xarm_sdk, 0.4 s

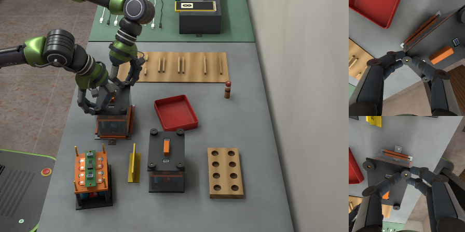R 573 -141 118, -1 0 -100, -87 -50 0, 12, tips 0 -19 144, 12 15 147, -12 4 144. L 629 -13 118, 0 1 -100, -59 -81 -1, 15, tips 0 19 145, 12 -12 146, -12 -14 146. Base. Camera 983 -1060 1004, -14 71 -69, 98 19 0
right.set_servo_cartesian([573.4, -141.3, 118.0, 179.7, 0.3, -60.0])
right.set_gripper_position(81)
right.move_thumb(0.0, -19.4, 143.9)
right.move_index(11.5, 15.2, 146.5)
right.move_middle(-11.5, 4.4, 144.2)
left.set_servo_cartesian([628.7, -13.0, 118.3, -179.6, 0.1, -36.1])
left.set_gripper_position(101)
left.move_thumb(0.0, 18.8, 144.9)
left.move_index(11.5, -12.2, 146.0)
left.move_middle(-11.5, -14.4, 146.2)
base.move(0.0, 0.0, 0.0)

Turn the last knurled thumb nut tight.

right.set_servo_cartesian([573.5, -143.1, 119.1, 179.8, -0.2, -4.8])
right.set_gripper_position(123)
right.move_thumb(0.0, -19.3, 144.4)
right.move_index(11.5, 15.1, 146.6)
right.move_middle(-11.5, 10.6, 145.1)
left.set_servo_cartesian([629.2, -12.9, 118.6, -179.6, 0.0, 22.6])
left.set_gripper_position(133)
left.move_thumb(0.0, 18.0, 144.8)
left.move_index(11.5, -14.0, 145.8)
left.move_middle(-11.5, -15.4, 146.0)
base.move(0.0, -0.1, 0.0)
